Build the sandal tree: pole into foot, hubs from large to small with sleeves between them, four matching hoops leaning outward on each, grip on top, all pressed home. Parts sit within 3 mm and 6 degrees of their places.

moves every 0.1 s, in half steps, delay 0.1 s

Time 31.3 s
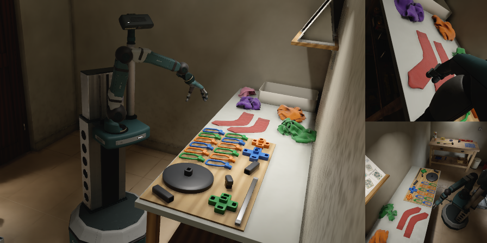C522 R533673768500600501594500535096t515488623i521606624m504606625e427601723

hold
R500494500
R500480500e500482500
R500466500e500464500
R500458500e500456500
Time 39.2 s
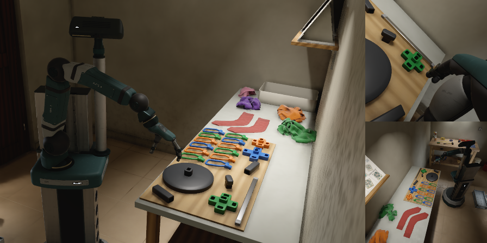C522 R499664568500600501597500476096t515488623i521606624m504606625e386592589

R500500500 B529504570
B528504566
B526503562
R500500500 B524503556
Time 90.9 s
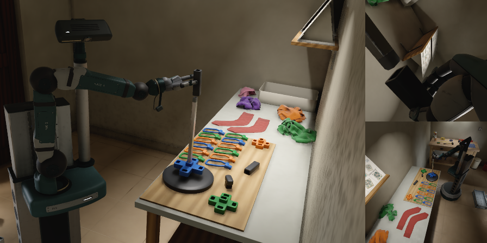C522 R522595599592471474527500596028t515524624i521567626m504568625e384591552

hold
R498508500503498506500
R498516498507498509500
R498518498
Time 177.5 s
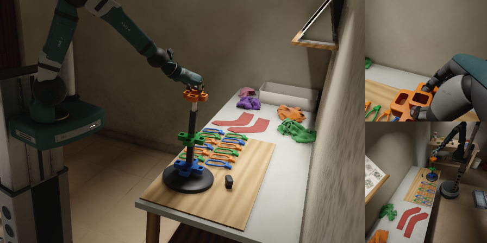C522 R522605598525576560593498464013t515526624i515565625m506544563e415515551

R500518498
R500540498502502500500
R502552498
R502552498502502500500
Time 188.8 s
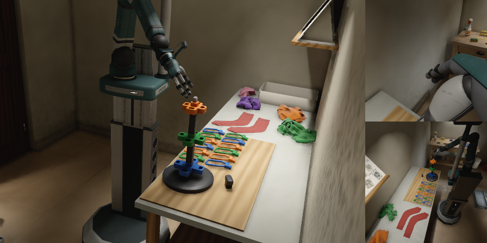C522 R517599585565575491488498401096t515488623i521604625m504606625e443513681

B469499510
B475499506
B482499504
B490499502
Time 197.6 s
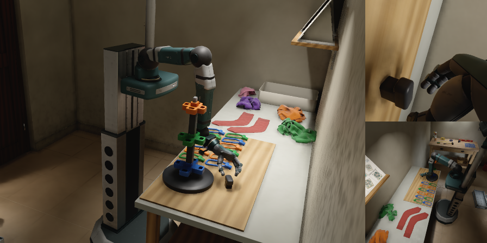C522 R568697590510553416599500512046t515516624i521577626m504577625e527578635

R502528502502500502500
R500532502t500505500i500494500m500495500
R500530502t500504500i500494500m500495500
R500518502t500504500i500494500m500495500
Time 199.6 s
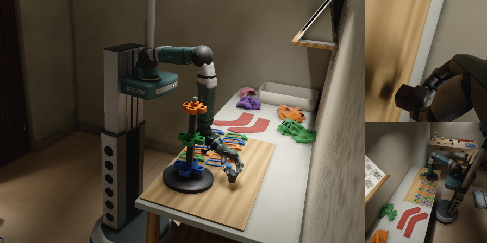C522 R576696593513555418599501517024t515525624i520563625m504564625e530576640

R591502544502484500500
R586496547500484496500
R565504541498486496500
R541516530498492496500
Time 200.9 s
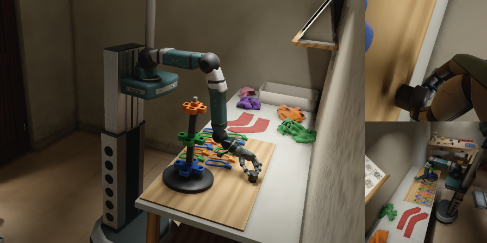C522 R599704605526554420595500531024t515525624i520563625m504564625e538587648

Rt501510498i500494498m500497499
Rt499500500i500499500m500499500
Rt500498500i500502500m500502500
Rt500496500i500504500m500504500
Rt500491500i500513500m500512500
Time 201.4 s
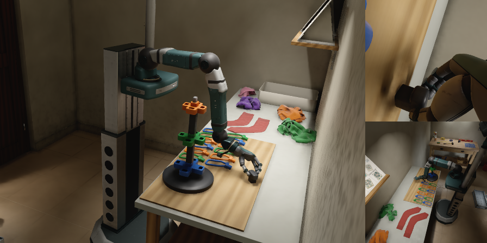C522 R599704605526554420595500531029t515522625i521566626m504566625e538587648

Rt500491500i500513500m500511500
Rt500496500i500508500
hold
hold
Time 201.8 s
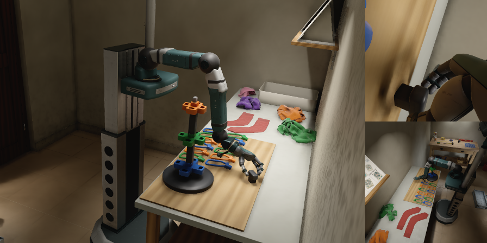C522 R599704605526554420595500531047t515516625i521578626m504577625e538587648

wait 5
R500492500
R500476500
R500464500
R498462500
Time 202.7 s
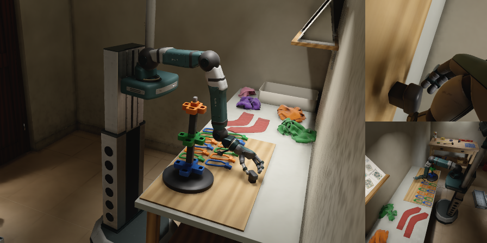C522 R599699605526554420595500531047t515516625i521578626m504577625e537583648

R500470500
R500486498
hold
hold
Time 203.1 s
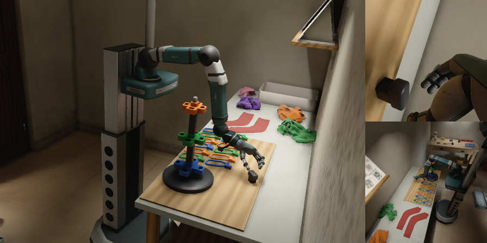C522 R599695605526554420595500531047t515516625i521578626m504577625e536579648

hold
R485480510t500506500i500494500m500495500
R470460521
R462454524t500506500i500494500m500495500
R466458520500500500500t500505500i501494500m500495500
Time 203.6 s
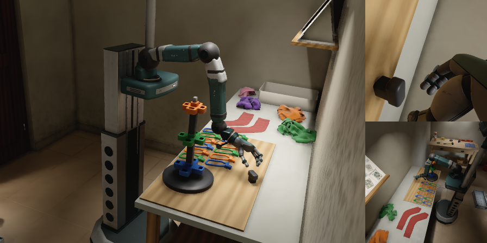C522 R594690608526554420595500531037t515521625i521572626m504573625e535571650

R479476510t500505500i501494500m500495500
R492492503t500505500i500494500m500495500
Rt500505500i500494500m500495500
Rt500505500i500494500m500495500
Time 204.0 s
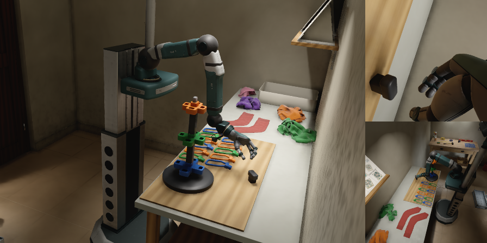C522 R591685610526554420595500531025t515526625i521565626m504567625e534567650

Rt500505500i500494500m500495500
Rt500504500i500495500m500496500
Rt500498501i500504502m500494498
Rt499484502i498521503m501485485
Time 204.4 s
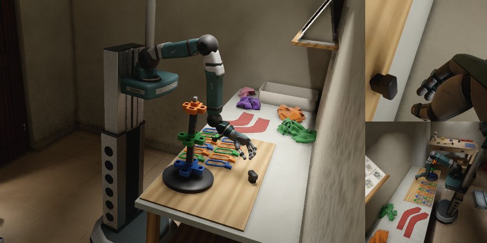C522 R591685610526554420595500531014t515531625i521559626m504561625e534567650

Rt500470501i497529502m501482467
Rt501465498i496532498m501489459
Rt501474497i495526495m501498468
Rt501484497i497517495m501501483
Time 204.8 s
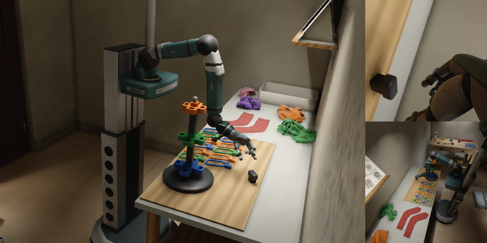C522 R591685610526554420595500531053t515500626i518592628m505543586e534567650

Rt500492498m501500493
hold
hold
hold
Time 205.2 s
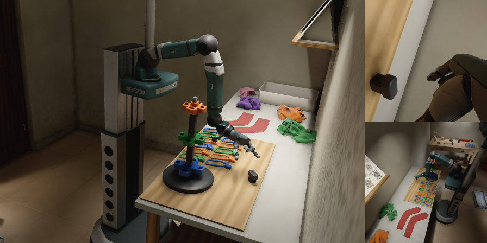C522 R591685610526554420595500531069t515488623i516601625m507544575e534567650

B498500499
B489500496
B476500491
B463501485
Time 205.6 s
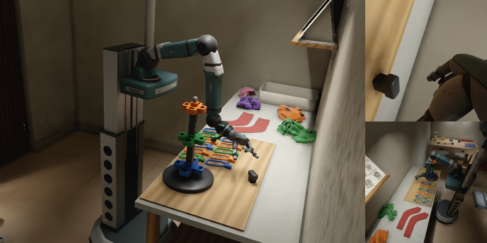C522 R586686611525554420595500530069t515488623i516601625m507544575e529567652

B452501480
B444501478
R500498500 B440501477
B440501476
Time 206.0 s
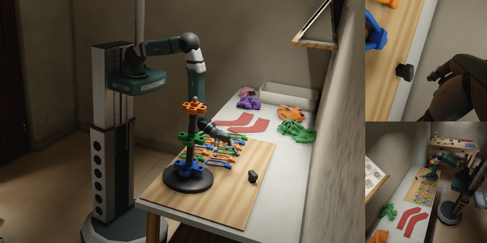C522 R560686614520554418597500524069t515488623i516601625m507544575e506567659

B444501478
B450501480
R502502500 B460501484
B473501490
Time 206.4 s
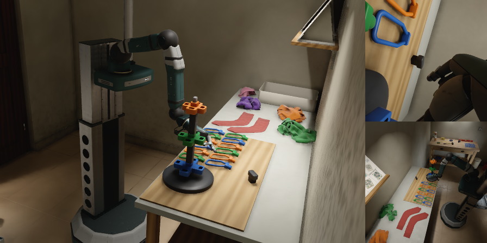C522 R535685619515554417598500518069t515488623i516601625m507544575e484567667

B487500496
B496500505
B499500515
B497500528
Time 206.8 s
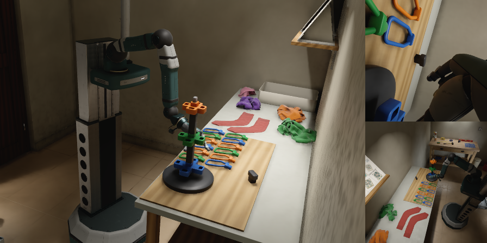C522 R534686622516554418598500519069t515488623i516601625m507544575e482567670

R498498504 B494500540
B492500551
R500500502 B492500560
B491500567
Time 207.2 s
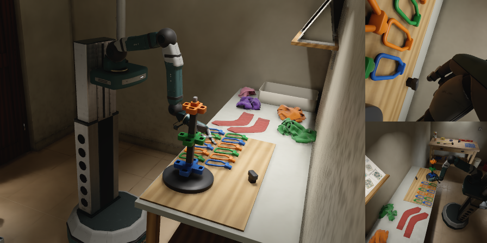C522 R545685644528554421594500533069t515488623i516601625m507544575e487567683

B490500572
R500498502 B489500575
B489500576
B489500575
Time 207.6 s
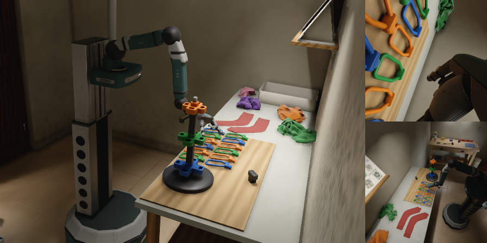C522 R556685680545554429585500553069t515488623i516601625m507544575e491567705

B490500571
B491500565
B492500557
B493500546
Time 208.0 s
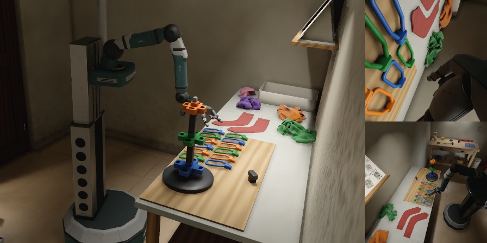C522 R559685713558554439572500569069t515488623i516601625m507544575e490567724

R500500498 B495500534
B497500522
B499500510
R502502498 B506500504
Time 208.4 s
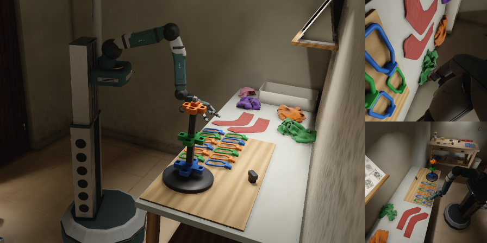C522 R559685725563554444567500574069t515488623i516601625m507544575e489567731

B518500507
B532500514
B544501520
R504502502 B553501525
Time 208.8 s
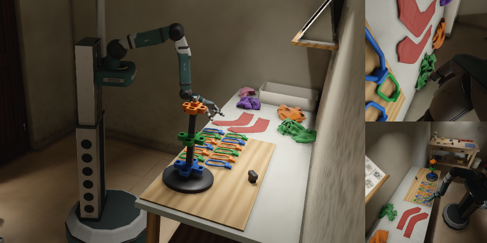C522 R571685732565554447564500577069t515488623i516601625m507544575e502567736

B558501527
B560501528
B559501529
B555501527
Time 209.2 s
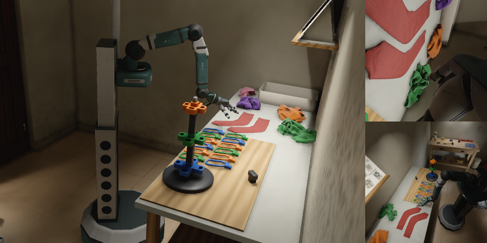C522 R597686749569554452557500582069t515488623i516601625m507544575e527567746

B547501524
B535501518
R496498498 B522500511
B509500504
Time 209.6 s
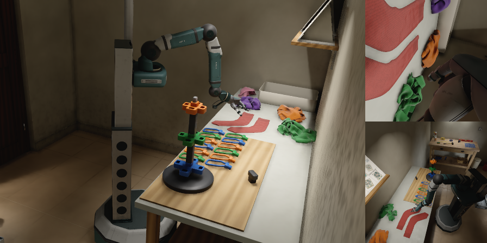C522 R612686760572554456552500585069t515488623i516601625m507544575e542567754

hold
hold
hold
hold
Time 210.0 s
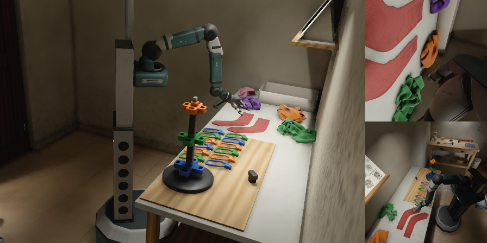C522 R612685761572554456552500585069t515488623i516601625m507544575e542567754

R500500500
hold
hold
hold
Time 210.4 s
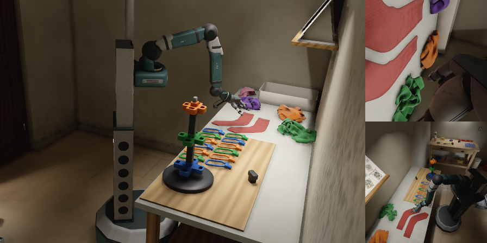C522 R612685761572554456552500585069t515488623i516601625m507544575e542567754

hold
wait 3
R488504497491496509500t500508501i500497500
R475510493482492518500t500516500i500489500
R460516486471486531500t500516498
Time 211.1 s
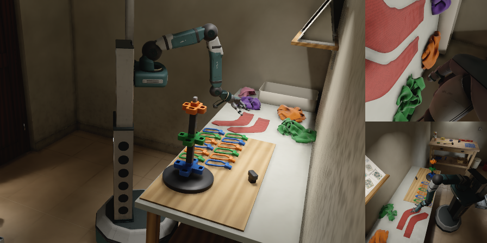C522 R610686760570555455550506586063t516493624i516597626m507544575e541565754

R447522480464480542500t500513492i500494498
R439524476461476548500t500513485i499492488
R435524475463472550500t500510486i500489482
R435524475465468552500t501511490i501490484
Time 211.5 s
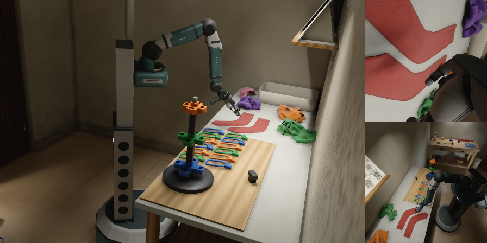C522 R598691756560563450528542586036t516513613i515583620m507544575e538558753

R435524473470466554500t501510495i501491492
R435522473474466555500t501507498i501490498
R437520473478462555500i500495500
R437518475482460556500t500501500i501495500
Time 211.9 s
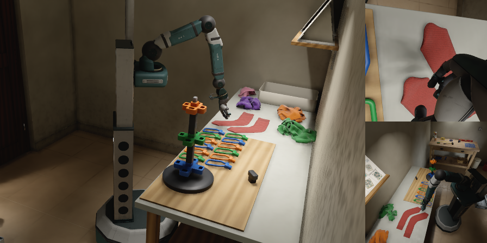C522 R583697750546572449485563576019t517523606i517570607m507544575e538556752

R437516475486460558500
R437516477492460557500t500501500i500498500
R435516477496460557500t500499500m500500499
R437516479502462558500t500503499i500496499m500500498
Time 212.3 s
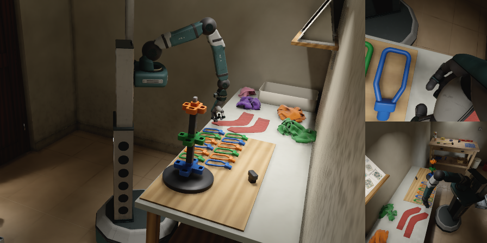C522 R568701745529584454438553558016t517524606i517568608m507544575e540561750

R440516480506462560500t500501500i500498500m500500499
R442520482512464557500t501505499i501496498m500500498
R446522486514468553500t500500501i499502501m500500501
R461524490512478539500
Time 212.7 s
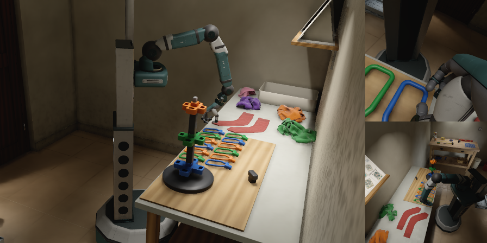C522 R554705741502593464409516538012t517527606i518564606m507544573e545573748

R477526494509488523500
R488518499i500501500
R496506500500498502500
R500500500500500500500
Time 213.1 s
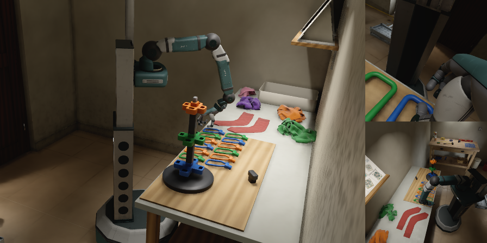C522 R549709741491595469405500530015t517526607i517567608m507544574e547579748

hold
R500502500t501505500i501495500
R500512500
R500524500498502502500i500495500
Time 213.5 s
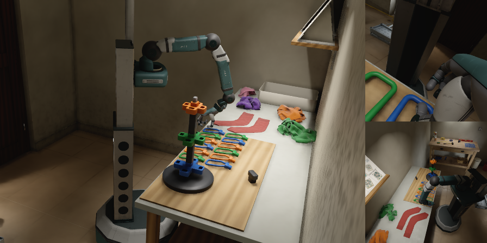C522 R549710741490595469405500530011t517528607i518565608m507544574e547580748

R500526500t500502500i500495500
R502520500t500502500i500495500
R500512500t500502500i501495500
R500508500t500503500i501495500
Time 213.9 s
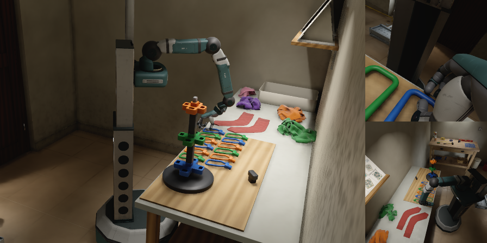C522 R549714741489594468405499531005t518532607i518559608m507544574e548585748

Rt500503500i500501500
Rt500504500
Rt500499499i500499499
Rt500501498i500495498m500500498
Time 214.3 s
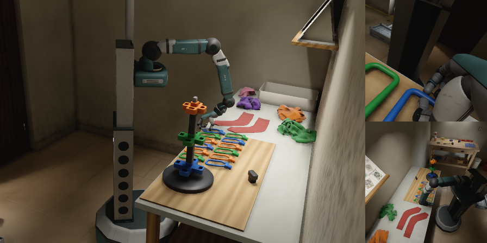C522 R549715741489594468405500531001t518535607i518559608m507544574e548586748

Ri501494498m500500497
Rt500501499i500497499m500500497
Ri500498500m500500497
Rt500502500m500500497
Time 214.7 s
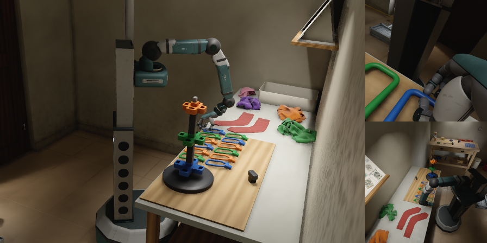C522 R549715741489594468405500531000t518534606i519555607m507544571e548586748

Rt500502499m500500497
R500498500500500498500i500497499
R498486500500502486500
R496468500501502472500
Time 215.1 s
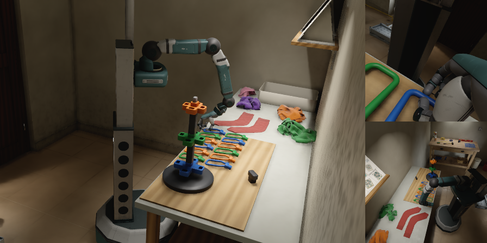C522 R549715741491594468405501531000t518535606i519555608m507544568e547582748

R498450500503500457500
R502440496506500445500
R511438491505502437500t500502499
R521438488505506431500
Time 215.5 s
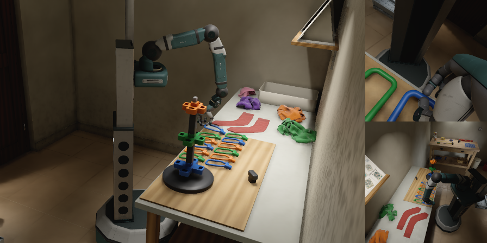C522 R550704740524593471412533533000t518535606i519555608m507544568e539558746

R531442487505510431500
R537446486505510435500
R539456486503508455500t500503499
R535468486502504478500i501496498m500500499
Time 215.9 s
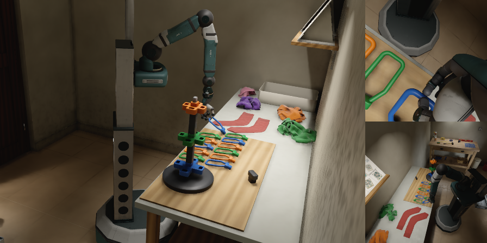C522 R559691737563572471440569540000t518534606i519555608m507544568e531545743

R521484492501502490500
R506496495t500503499i500498499
Ri500498499
Rm500500501
